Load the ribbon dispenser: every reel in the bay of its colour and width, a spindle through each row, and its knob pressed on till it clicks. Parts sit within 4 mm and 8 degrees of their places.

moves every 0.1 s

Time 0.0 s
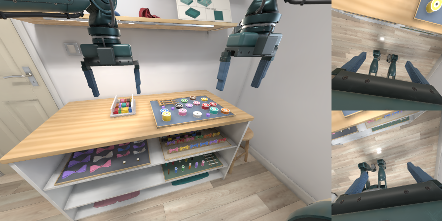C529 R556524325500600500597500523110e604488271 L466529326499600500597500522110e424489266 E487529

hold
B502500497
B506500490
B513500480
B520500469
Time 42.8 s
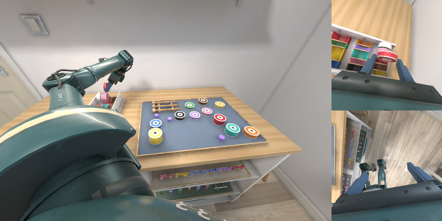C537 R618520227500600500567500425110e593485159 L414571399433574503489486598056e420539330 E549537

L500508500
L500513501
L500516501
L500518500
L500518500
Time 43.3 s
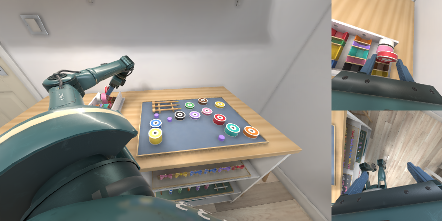C537 R618520227500600500567500425110e593485159 L414578399433574503489486598056e419539330 E549537

L501516500
L500513500
L500511500
L500510500
L500509500
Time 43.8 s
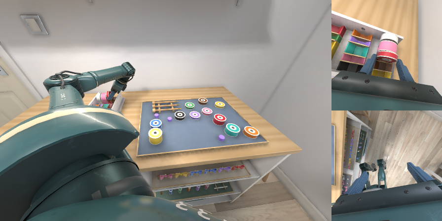C537 R618520227500600500567500425110e593485159 L414585399433574503489486598056e420540330 E549537

L500507500
hold
L501501500
L501501500
hold
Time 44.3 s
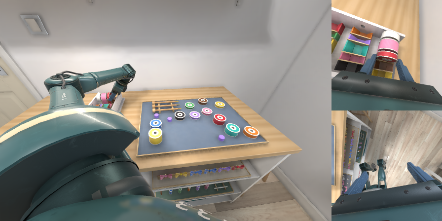C537 R618520227500600500567500425110e593485159 L414587399433574503489486598056e420540330 E549537

hold
hold
L500500500500500500516
hold
hold
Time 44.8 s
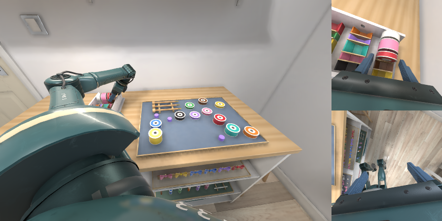C537 R618520227500600500567500425110e593485159 L414587399433574503489486598072e420540330 E549537

hold
hold
hold
L500488500
L502477499500501499500
L515474495500505495500
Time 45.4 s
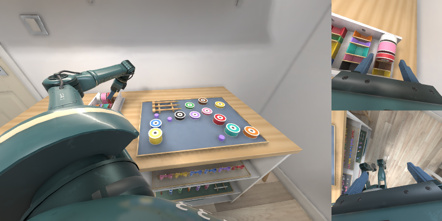C537 R618520227500600500567500425110e593485159 L416581399434575504490487599072e419539330 E549537

L529478491500509490500
L540484488500511488500
L545490487499512487500
L547494486498512486500
L549495486497513486500
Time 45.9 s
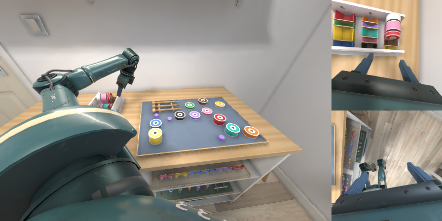C537 R618520227500600500567500425110e593485159 L438574393456588515509488599072e416538327 E549537

L550496486497513486500
L550498486496512487500
L549499485495512487500
L549499486495513486500
L549499486495513487500
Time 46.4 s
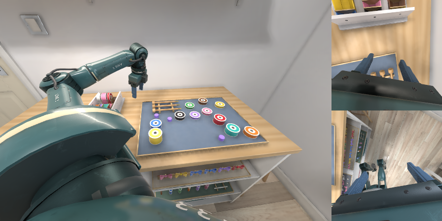C537 R618520227500600500567500425110e593485159 L465573385483597515530490595072e419538330 E549537

L549500486494512487500
L548501486493512488500
L548501486493513488500
L548501486492513488500
Re500500500 L549501486492512488500e518497511
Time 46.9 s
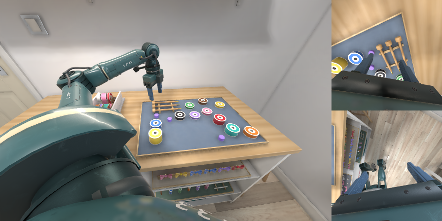C537 R618520227500600500567500425110e593485159 L489573378505600505548493588072e426539335 E549537

L548502486492512489500
L548501486492512489500
L548503486490513490500
L548502486490513490500
L548503486490512490500
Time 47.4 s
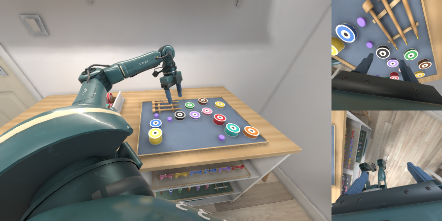C537 R618520227500600500567500425110e593485159 L518575370524596483568496574072e440538342 E549537

L549504486490512490500
L549505486489512491500
L549504486489512492500e540503510
L548504486489513493500
L547505486488513493500
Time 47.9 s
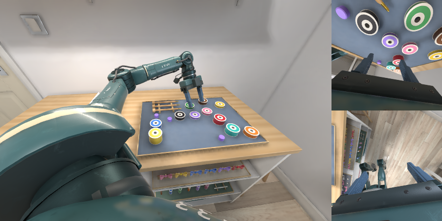C537 R618520227500600500567500425110e593485159 L544577363531585457583498556072e461540348 E549537

L548507486488512493500
L547508486488512494500
L545509487488511495500
L540511489489510496500
L530512492492508496500
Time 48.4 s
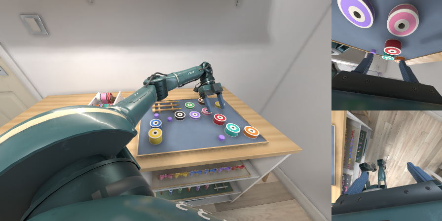C537 R618520227500600500567500425110e593485159 L568582356527570434593500538072e493545344 E549537

L519511494495505498500
L508507498497502499500
hold
L500500501
hold
hold
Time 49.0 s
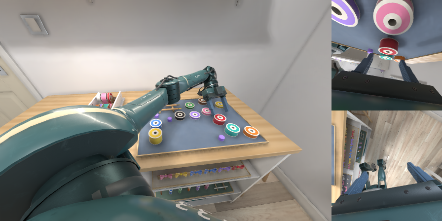C537 R618520227500600500567500425110e593485159 L571584355526567430594500535072e505546339 E549537

hold
L500507499
L501514498
L501519499
L500520500
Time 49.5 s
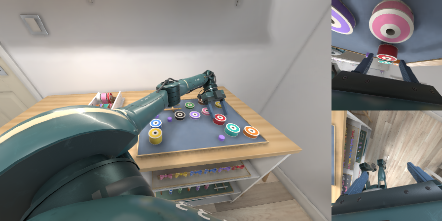C537 R618520227500600500567500425110e593485159 L572590355526567430594500535072e505548339 E549537

L500517500
L500513500
L500508500
L500504500
hold
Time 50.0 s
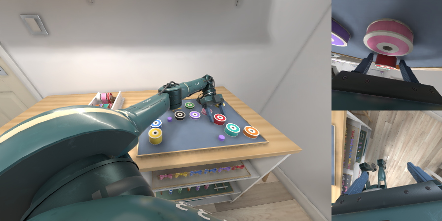C537 R618520227500600500567500425110e593485159 L572595355526567430594500535072e507551338 E549537

hold
L500500500500500500460
L500500500500500500460
L500500500500500500460
L500500500500500500460
L500500500500500500490
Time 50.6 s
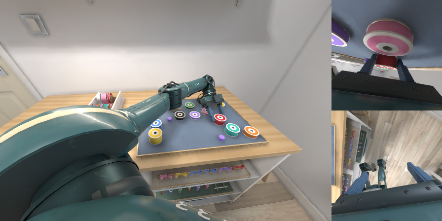C537 R618520227500600500567500425110e593485159 L572595355526567430594500535057e507551338 E549537

L500500500500500500490
L500500500500500500490
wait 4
L496489501502499501500
L491479501503498502500
L482476501505496502500
L476478500507494502500
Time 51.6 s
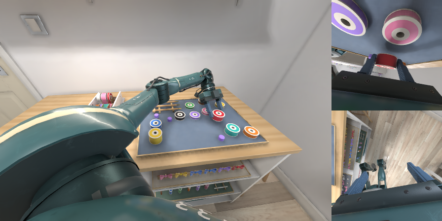C537 R618520227500600500567500425110e593485159 L566588355527572436592500539056e495549343 E549537

L470479501508492503500
L461480501509490505500
L452481501511489507500
L447483501512489507500e438483501
L446485501512488508500e441484495
